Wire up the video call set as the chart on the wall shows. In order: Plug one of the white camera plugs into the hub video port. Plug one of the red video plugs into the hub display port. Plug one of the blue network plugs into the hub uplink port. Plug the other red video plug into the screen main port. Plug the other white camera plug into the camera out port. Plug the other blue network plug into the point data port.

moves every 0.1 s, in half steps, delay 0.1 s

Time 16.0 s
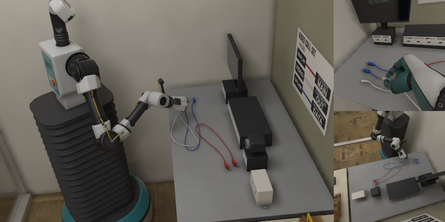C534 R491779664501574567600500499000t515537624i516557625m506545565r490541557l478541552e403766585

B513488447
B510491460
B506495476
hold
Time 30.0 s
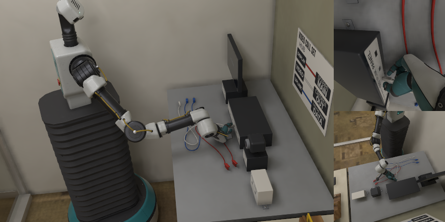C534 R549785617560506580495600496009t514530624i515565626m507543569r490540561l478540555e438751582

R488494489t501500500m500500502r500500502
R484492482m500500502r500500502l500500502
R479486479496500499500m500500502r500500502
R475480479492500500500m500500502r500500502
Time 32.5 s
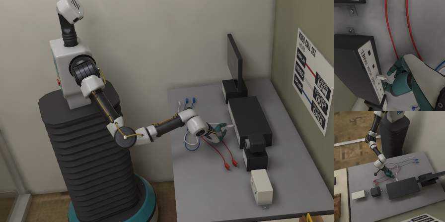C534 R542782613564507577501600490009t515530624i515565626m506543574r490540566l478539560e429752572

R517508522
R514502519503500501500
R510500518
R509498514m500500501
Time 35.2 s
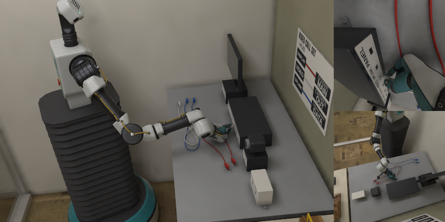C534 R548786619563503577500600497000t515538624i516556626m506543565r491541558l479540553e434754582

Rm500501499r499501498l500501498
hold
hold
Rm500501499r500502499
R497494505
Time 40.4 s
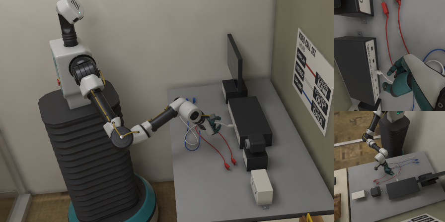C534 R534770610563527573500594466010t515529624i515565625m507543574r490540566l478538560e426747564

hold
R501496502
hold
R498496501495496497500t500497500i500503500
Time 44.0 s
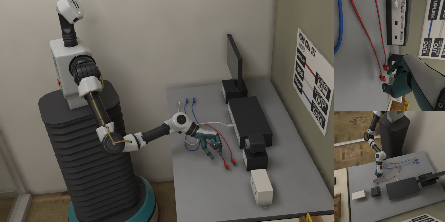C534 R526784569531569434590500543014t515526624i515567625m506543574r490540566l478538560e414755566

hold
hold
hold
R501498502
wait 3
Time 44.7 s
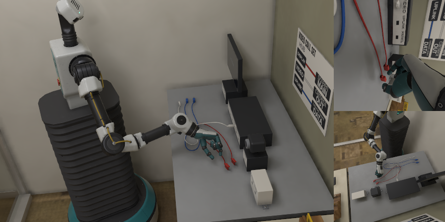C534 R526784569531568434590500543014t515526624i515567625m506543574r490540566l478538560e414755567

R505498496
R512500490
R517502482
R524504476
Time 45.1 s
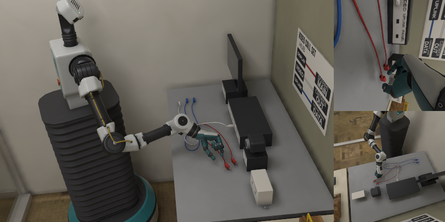C534 R528785567531568434590500543014t515526624i515567625m506543574r490540566l478538560e415755567

R528506475
R526510477500502500500
R521514481
R516516485499500498500
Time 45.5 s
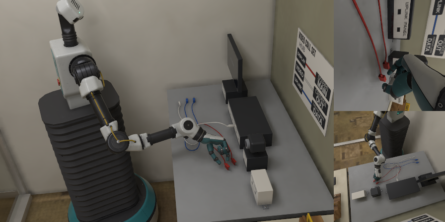C534 R534787562530569434591500542014t515526624i515567625m506543574r490540566l478538560e419755569

R510514491
R506514494
R503508497
R500504500
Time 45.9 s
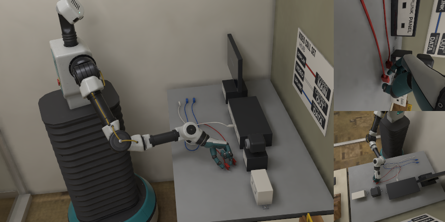C534 R536791560531568434591500542014t515526624i515567625m506543574r490540566l478538560e421756572

R498500501
R498498501
hold
hold
Rt500504500i500496500
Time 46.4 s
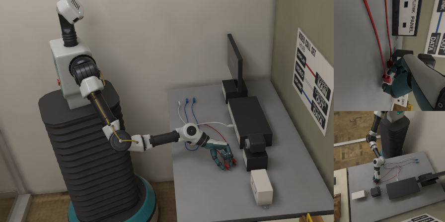C534 R537792559531568434591500542014t515526624i515567625m506543574r490540566l478538560e421756572

hold
Rt500504500i500496500
Rt500503500i500496500
Rt500503500i500496500
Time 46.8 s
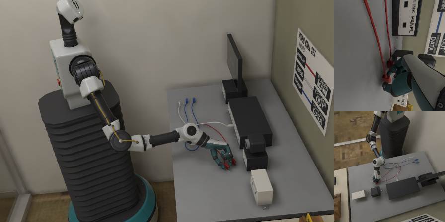C534 R537792559531568434591500542008t515530624i515564625m506543574r490540566l478538560e421756572

Rt500503500i500495500
Rt500503500i501495500
Rt500503500i501495500
Rt500503500
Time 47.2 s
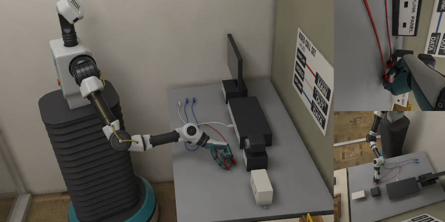C534 R537792559531568434591500542002t515533624i516558626m506543574r490540566l478538560e421756572

Ri500497499
Rt501506498i501493497m500500497r500500497l501501498
Rl501501497
Rt500508498i501492498m500500497r500500497
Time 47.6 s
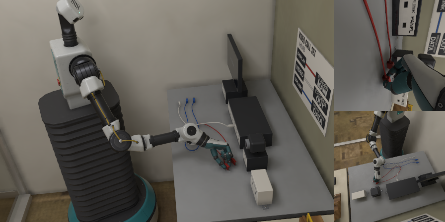C534 R537792559531568434591500542001t515534624i516557625m506543574r490540565l479539559e421756572

Rm500500497r500500497l500500498
Rm500500497r500500497l500500498
Rm500500497r500500497l500500498
Rt501507498m500500497r500501497l500501498
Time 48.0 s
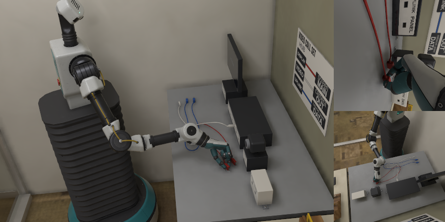C534 R537792559531568434591500542000t515535624i516556626m507543569r490540561l479539556e421756572

R498494501
R498488501m500500497l500501498
R499478503m500501498r499501499
R499466503
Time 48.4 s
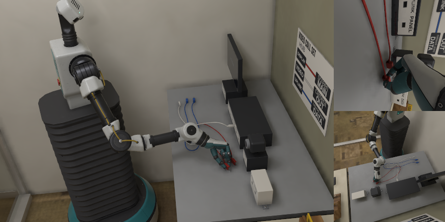C534 R537791559531568434591500542000t515535624i516556626m507544565r490541558l478541553e421756572

R496454501499500503500
R494442502495498506500
R490434503489494512500
R483432507481492520500
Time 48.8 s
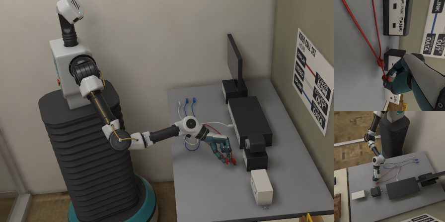C534 R536781559530567433590503543001t515535624i516556626m507545565r490542558l478541552e422753568

R478436509477488526500
R475442508472486530500
R473452508468486533500
R471464509469486535500
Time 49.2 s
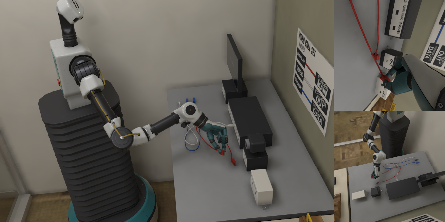C534 R531769560525559423583529548001t515535624i516556626m507545565r490542558l478541552e425748566

R471472509469486535500
R471478509469486535500
R471484509469486535500
R469490508467484535500
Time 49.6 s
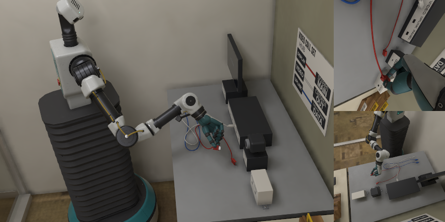C534 R525763561520545413566559546001t515535624i516556626m507545565r490542558l478541552e430751572

R471498507469486535500
R473502506472488532500
R477504507477490526500
R483504505481492519500
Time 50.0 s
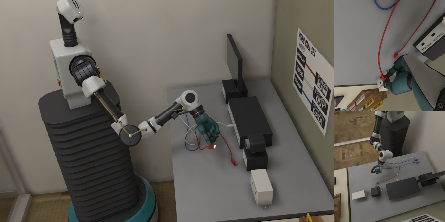C534 R520763562521531407545581537001t515535624i516556626m507545565r490542558l478541552e432756581

R489502504489494512500
R492498502495498506500
hold
hold
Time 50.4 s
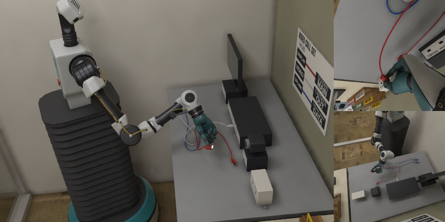C534 R518764563522526406537587532001t515535624i516556626m507545565r490542558l478541552e432758585

hold
B500500503
B500500513
Rt502508498 B500500527
B500500542
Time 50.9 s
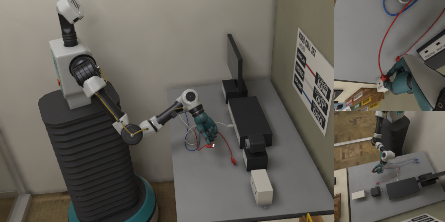C534 R520764567524526406537587533001t515535624i516556626m507545565r490542558l478541552e433758586

B499500554
B499500564
B499501570
B500501574
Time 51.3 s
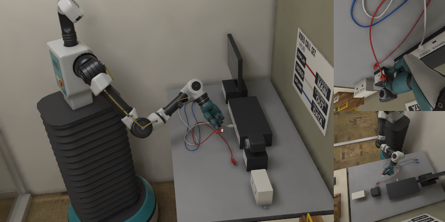C534 R533764593539526412531587539001t516535625i516556626m507545565r490542558l478541552e442758596

B500500573
B499500570
B499500565
B500500555
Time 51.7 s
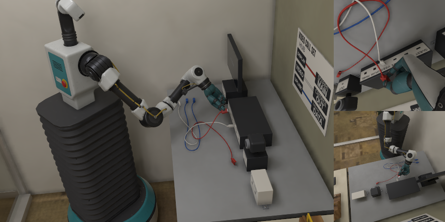C534 R542764630557526422522587545001t516535625i516556626m507545565r490542558l478541552e453758615

B500500544
B500500529
B500500515
hold
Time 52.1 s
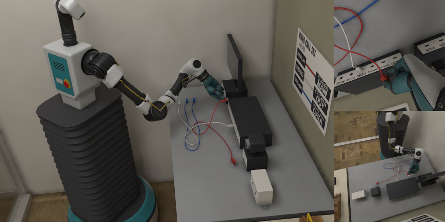C534 R544764651566526429516587547001t516535625i516556626m507545565r490542558l478541552e458758626

hold
hold
hold
hold
R493504498492498502500
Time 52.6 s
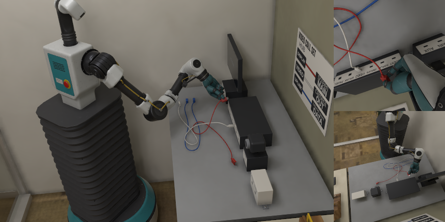C534 R544764651566526429516587547001t516535625i516556626m507545565r490542558l478541552e458758627

R486514496485496505500
R481530491476492510500
R476538491468490512500
R474544489462488514500t500507498
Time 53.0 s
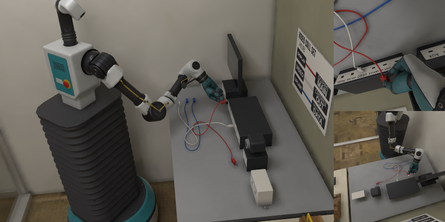C534 R542767650567521429511592538001t516535625i516556626m507545565r490542558l478541552e456760629

R474548489462488514500
R480548489466488513500
R491542492472490511500
R506534494481494508500
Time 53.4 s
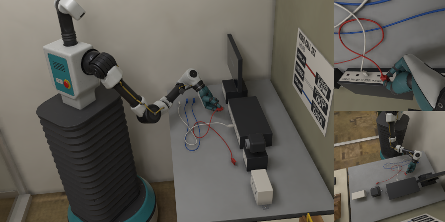C534 R538777648572509431500599513001t515535624i516556626m507545565r490542558l478541552e448765632

R518530497490498503500
R523520499
R521514502
R515508502
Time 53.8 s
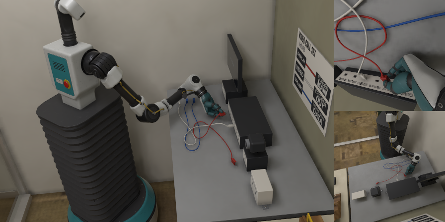C534 R541784647573505432496600504001t515535624i516556626m507545565r490542558l478541552e448765635

R508504500
hold
R498496501
hold
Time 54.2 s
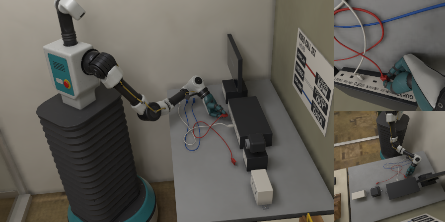C534 R544786647573505432497600504001t515535624i516556626m507545565r490542558l478541552e449764636

hold
R498496501498502501500
R498496501498504501500
R499496503497508499500
R499496504497510499500
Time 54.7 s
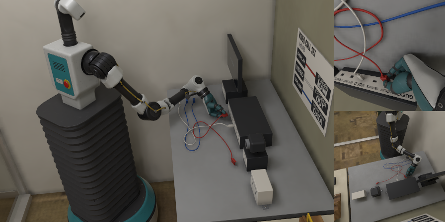C534 R544786648572505431496600503001t515535624i516556626m507545565r490542558l478541552e450764638

R499496504499510498500
R498496501499508498500
hold
hold
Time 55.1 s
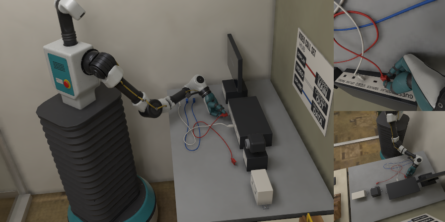C534 R544786648568503426498600502001t515535624i516556626m507545565r490542558l478541552e451763642

R500498500
R502498499
R504498501
R506496500
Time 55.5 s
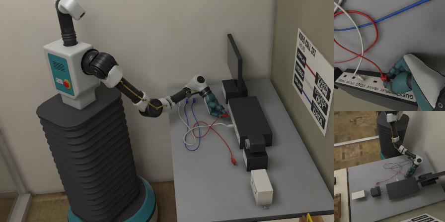C534 R545786648567503426498600502001t515535624i516556626m507545565r490542558l478541552e451763642

R506496500
R506496498
R504496501
hold
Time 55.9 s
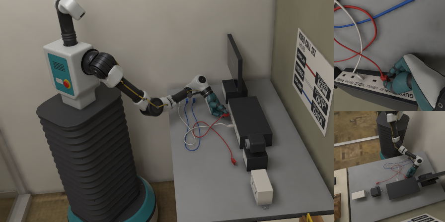C534 R546786648567503426497600502001t515535624i516556626m507545565r490542558l478541552e452762643

R501496504
R501496504
R499496504
hold
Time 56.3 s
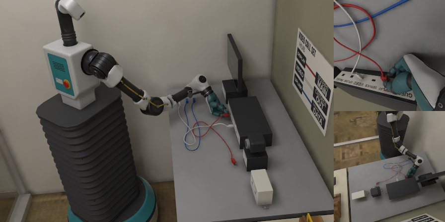C534 R547786649567503426498600502001t516535624i516556626m507545565r490542558l478541552e453761644

hold
hold
R500496500t501515495i503486495
R503494501t502524491i504477490
R504494501t503528487i505473486m500500499r500501499
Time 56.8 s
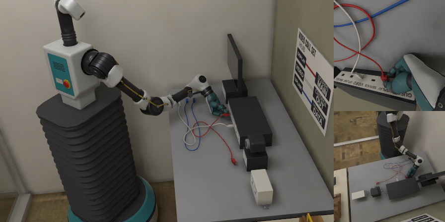C534 R547786649567504426497600502000t516535624i516556626m507545565r490542558l478541552e453761644

R506492498t502529487i504472486l500501499
R508492498m500500499r500501499
R510490499t502527488m500500499r500501499
R512490498
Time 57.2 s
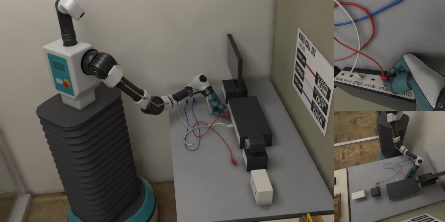C534 R547786649567504426497600503000t516536624i517556626m507545564r490543557l478542552e454761645

R514490498
R516488497
R518488497
R514488498
